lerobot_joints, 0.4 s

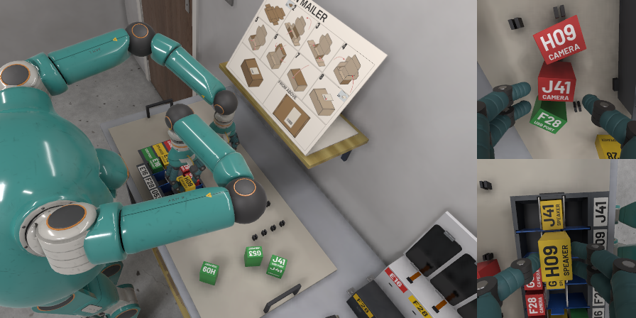R joints 98 41 -77 117 93 -93 -84, 347 -53 146, -1 -14 -99, -100 0 1, 28, tips 0 -23 145, 12 21 147, -12 22 146. L joints 108 33 -102 78 -79 73 -132, 524 65 95, 4 14 -99, -96 28 0, 57, tips 0 38 145, 12 -36 147, -12 -36 147. Torso joints 471. Base. Camera 92 -623 990, 40 52 -76, 85 -51 10
{"right_j1.pos": 98.1, "right_j2.pos": 40.6, "right_j3.pos": -76.7, "right_j4.pos": 116.7, "right_j5.pos": 92.6, "right_j6.pos": -93.1, "right_j7.pos": -83.6, "right_grip.pos": 22, "right_thumb_x.pos": 0.0, "right_thumb_y.pos": -23.3, "right_thumb_z.pos": 145.0, "right_index_x.pos": 11.5, "right_index_y.pos": 21.1, "right_index_z.pos": 146.6, "right_middle_x.pos": -11.5, "right_middle_y.pos": 21.8, "right_middle_z.pos": 146.1, "left_j1.pos": 108.3, "left_j2.pos": 33.0, "left_j3.pos": -101.6, "left_j4.pos": 78.0, "left_j5.pos": -79.1, "left_j6.pos": 73.1, "left_j7.pos": -132.0, "left_grip.pos": 45, "left_thumb_x.pos": 0.0, "left_thumb_y.pos": 37.5, "left_thumb_z.pos": 145.4, "left_index_x.pos": 11.5, "left_index_y.pos": -36.2, "left_index_z.pos": 146.6, "left_middle_x.pos": -11.5, "left_middle_y.pos": -36.2, "left_middle_z.pos": 146.7, "t1.pos": 471.1, "forward.pos": 0.0, "left.pos": 0.0, "turn_left.pos": 0.0}

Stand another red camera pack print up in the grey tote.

{"right_j1.pos": 97.6, "right_j2.pos": 39.6, "right_j3.pos": -77.1, "right_j4.pos": 114.9, "right_j5.pos": 92.3, "right_j6.pos": -92.8, "right_j7.pos": -83.7, "right_grip.pos": 10, "right_thumb_x.pos": 0.0, "right_thumb_y.pos": -11.2, "right_thumb_z.pos": 141.3, "right_index_x.pos": 11.5, "right_index_y.pos": 11.0, "right_index_z.pos": 143.8, "right_middle_x.pos": -11.5, "right_middle_y.pos": 12.3, "right_middle_z.pos": 143.4, "left_j1.pos": 108.3, "left_j2.pos": 33.0, "left_j3.pos": -101.6, "left_j4.pos": 78.0, "left_j5.pos": -79.1, "left_j6.pos": 73.1, "left_j7.pos": -131.9, "left_grip.pos": 45, "left_thumb_x.pos": 0.0, "left_thumb_y.pos": 37.8, "left_thumb_z.pos": 145.4, "left_index_x.pos": 11.5, "left_index_y.pos": -36.3, "left_index_z.pos": 146.6, "left_middle_x.pos": -11.5, "left_middle_y.pos": -36.3, "left_middle_z.pos": 146.7, "t1.pos": 471.1, "forward.pos": -0.1, "left.pos": -0.1, "turn_left.pos": 0.0}
